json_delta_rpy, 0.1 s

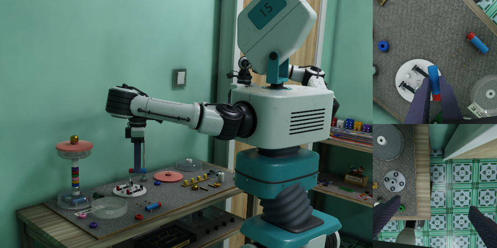R 490 -260 247, 0 0 -100, 0 -100 0, 128. L 441 316 120, 0 0 -100, -87 49 0, 16. Base. Camera -855 1059 621, 78 -58 -21, -59 -81 3

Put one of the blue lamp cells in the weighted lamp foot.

{"left": {"position": {"x": 6.1, "y": -1.6, "z": -4.3}, "rotation": {"roll": -0.4, "pitch": 0.2, "yaw": 10.2}, "grip": 0.00}}
